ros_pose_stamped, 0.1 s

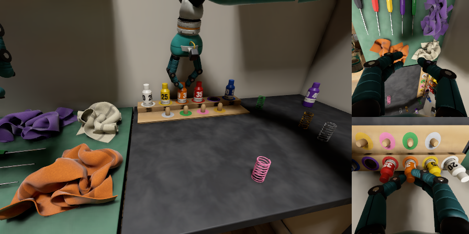R 662 -165 92, 25 0 -97, 1 100 0, 12, tips 0 -17 145, 12 10 146, -12 14 146. L 444 160 183, 34 -2 -94, 94 -6 34, 30, tips 0 24 145, 12 -24 146, -12 -23 146. Base. Head -14 29. Camera 191 -22 233, 85 -22 -48, -25 -97 0
right_pose: {position: {x: 0.6617, y: -0.1654, z: 0.0920}, orientation: {x: 0.006, y: 0.992, z: 0.000, w: 0.124}}
right_gripper: {position: 0.0119}
right_thumb: {thumb_x: 0.0000, thumb_y: -0.0170, thumb_z: 0.1452}
right_index: {index_x: 0.0115, index_y: 0.0096, index_z: 0.1463}
right_middle: {middle_x: -0.0115, middle_y: 0.0144, middle_z: 0.1462}
left_pose: {position: {x: 0.4445, y: 0.1604, z: 0.1825}, orientation: {x: 0.719, y: 0.673, z: 0.119, w: 0.126}}
left_gripper: {position: 0.0298}
left_thumb: {thumb_x: 0.0000, thumb_y: 0.0237, thumb_z: 0.1453}
left_index: {index_x: 0.0115, index_y: -0.0235, index_z: 0.1463}
left_middle: {middle_x: -0.0115, middle_y: -0.0229, middle_z: 0.1462}
base: {forward: 0.0000, left: 0.0000, turn_left: 0.000}
head: {pan: -0.248, tilt: 0.499}

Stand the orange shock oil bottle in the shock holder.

right_pose: {position: {x: 0.6617, y: -0.1655, z: 0.0918}, orientation: {x: 0.005, y: 0.992, z: 0.000, w: 0.124}}
right_gripper: {position: 0.0247}
right_thumb: {thumb_x: 0.0000, thumb_y: -0.0240, thumb_z: 0.1452}
right_index: {index_x: 0.0115, index_y: 0.0216, index_z: 0.1463}
right_middle: {middle_x: -0.0115, middle_y: 0.0224, middle_z: 0.1462}
left_pose: {position: {x: 0.4446, y: 0.1602, z: 0.1826}, orientation: {x: 0.719, y: 0.673, z: 0.119, w: 0.126}}
left_gripper: {position: 0.0296}
left_thumb: {thumb_x: 0.0000, thumb_y: 0.0236, thumb_z: 0.1454}
left_index: {index_x: 0.0115, index_y: -0.0232, index_z: 0.1463}
left_middle: {middle_x: -0.0115, middle_y: -0.0228, middle_z: 0.1462}
base: {forward: 0.0001, left: -0.0001, turn_left: 0.000}
